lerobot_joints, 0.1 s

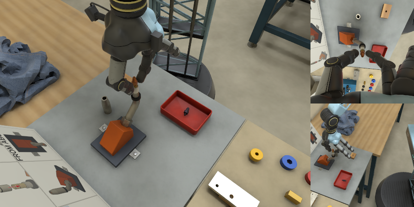R joints 25 38 40 108 -34 47 -129, 687 55 185, 0 -1 -100, -95 30 0, 19, tips 0 -22 176, 30 125 156, 0 20 178, -30 125 157. Torso joints 564. Camera 1002 202 564, -57 -18 -80, -31 95 1
{"j1.pos": 24.8, "j2.pos": 38.0, "j3.pos": 39.7, "j4.pos": 108.0, "j5.pos": -33.9, "j6.pos": 46.5, "j7.pos": -129.4, "grip.pos": 12, "thumb_x.pos": 0.0, "thumb_y.pos": -22.1, "thumb_z.pos": 175.9, "index_x.pos": 30.3, "index_y.pos": 125.2, "index_z.pos": 156.4, "middle_x.pos": 0.0, "middle_y.pos": 19.7, "middle_z.pos": 178.3, "ring_x.pos": -30.3, "ring_y.pos": 125.0, "ring_z.pos": 156.6, "t1.pos": 563.6}

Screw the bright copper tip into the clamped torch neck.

{"j1.pos": 24.7, "j2.pos": 37.9, "j3.pos": 39.3, "j4.pos": 108.1, "j5.pos": -33.6, "j6.pos": 46.3, "j7.pos": -128.2, "grip.pos": 5, "thumb_x.pos": 0.0, "thumb_y.pos": -18.0, "thumb_z.pos": 175.9, "index_x.pos": 30.3, "index_y.pos": 125.1, "index_z.pos": 156.5, "middle_x.pos": 0.0, "middle_y.pos": 13.7, "middle_z.pos": 178.3, "ring_x.pos": -30.3, "ring_y.pos": 124.9, "ring_z.pos": 156.7, "t1.pos": 563.6}
